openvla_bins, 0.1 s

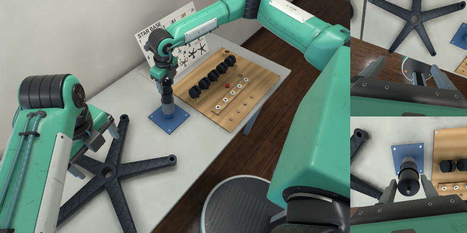R -37 -125 864, 3 57 82, 61 -66 44, 57. L -185 89 504, 4 57 82, 52 -71 47, 110. Base. Camera 843, -3 -57 -82

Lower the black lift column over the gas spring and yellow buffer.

128 128 128 128 128 128 132 128 128 128 128 128 128 255 128 128 128
